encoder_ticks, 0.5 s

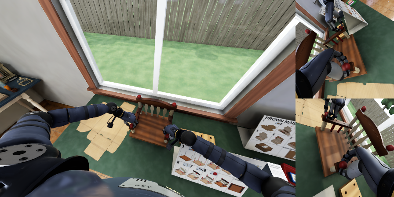R joints 29 36 -72 106 20 -49 30, 411 -51 176, 0 0 -100, 73 69 0, 24, tips 15 27 124, 24 66 125, 6 66 125, -10 42 58, -21 41 53. L joints 37 57 -73 94 94 -40 -62, 422 222 177, 1 1 -100, -18 98 1, 23, tips 15 -28 124, 24 -66 125, 6 -66 124, -10 -43 56, -22 -42 51. Torso joints 929. Base. Head 14 49. Camera 125 19 877, 63 16 -76, 25 -97 0
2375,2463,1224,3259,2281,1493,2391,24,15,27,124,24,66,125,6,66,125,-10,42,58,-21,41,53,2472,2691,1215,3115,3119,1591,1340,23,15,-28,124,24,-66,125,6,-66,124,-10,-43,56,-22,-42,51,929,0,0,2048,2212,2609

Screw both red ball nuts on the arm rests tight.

2175,2238,1389,3238,1846,1073,2894,9,17,36,122,22,62,124,6,61,123,-11,42,58,-21,41,53,2589,2524,1179,2911,3183,1155,769,8,16,-39,122,23,-62,124,6,-63,123,-10,-43,56,-21,-42,51,929,0,0,2048,2213,2609
